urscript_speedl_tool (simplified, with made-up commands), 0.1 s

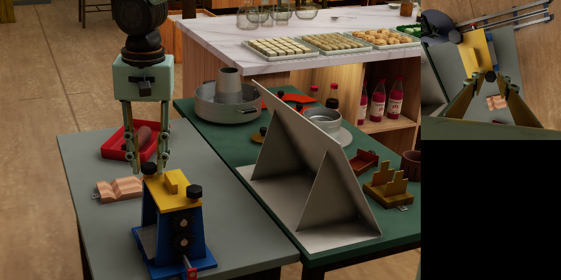R -135 554 1042, 0 100 0, -100 0 2, 41. Base. Camera 756, 0 43 90, 100 -1 0

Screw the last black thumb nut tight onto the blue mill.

speedl(in_tool([0.000, 0.000, 0.000, 0.00, 0.00, -1.55]), a=5)
rq_move(195)
set_base([0.000, 0.000, 0.00])
